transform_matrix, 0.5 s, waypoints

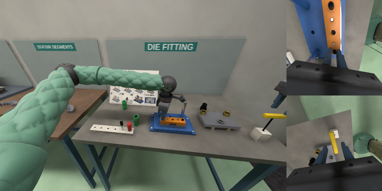R 603 -562 202, 0 0 -100, -100 -5 0, 44. L 597 -37 87, 1 -1 -100, -97 25 -2, 16. Base. Camera 150 10 475, 86 14 -49, 16 -99 0
right matrix: 0.047 -0.999 0.002 0.603 -0.999 -0.047 0.002 -0.562 -0.002 -0.002 -1.000 0.202; gripper: 0.044
left matrix: -0.246 -0.969 0.014 0.597 -0.969 0.246 -0.009 -0.037 0.005 -0.016 -1.000 0.087; gripper: 0.016
base: 0.000 0.000 0.000

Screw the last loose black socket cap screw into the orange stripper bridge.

right matrix: 0.047 -0.999 0.002 0.602 -0.999 -0.047 0.002 -0.562 -0.002 -0.002 -1.000 0.202
left matrix: -0.358 -0.934 0.014 0.597 -0.934 0.358 -0.012 -0.037 0.006 -0.017 -1.000 0.088; gripper: 0.000
